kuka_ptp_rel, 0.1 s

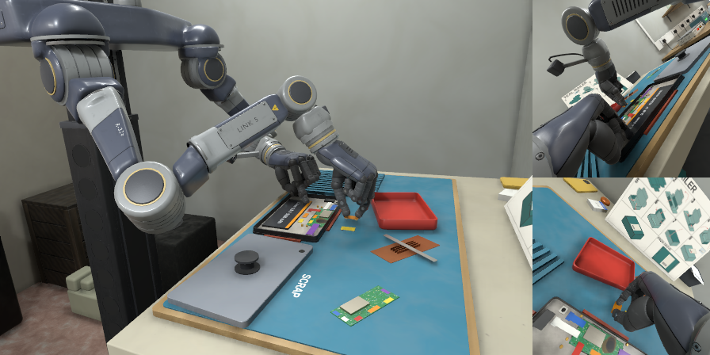R joints 18 52 -59 89 22 -89 44, 558 -58 875, -4 0 -100, 100 3 -4, 2, tips 15 34 124, 16 57 125, 7 45 63, -10 43 56, -22 41 51. L joints 66 43 -121 118 -23 -36 61, 439 10 864, 51 -31 -80, -66 46 -60, 0, tips 21 -44 80, 17 -50 125, 6 -44 75, -10 -40 66, -22 -39 60. Torso joints 527. Base. Camera 683 -716 1140, -40 87 -28, 91 40 -5

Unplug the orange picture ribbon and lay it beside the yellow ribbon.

R: PTP_REL {A1 -0.02, A2 -0.19, A3 -0.10, A4 -0.18, A5 -0.17, A6 0.29, A7 0.02}
R: GRIP(0.0)
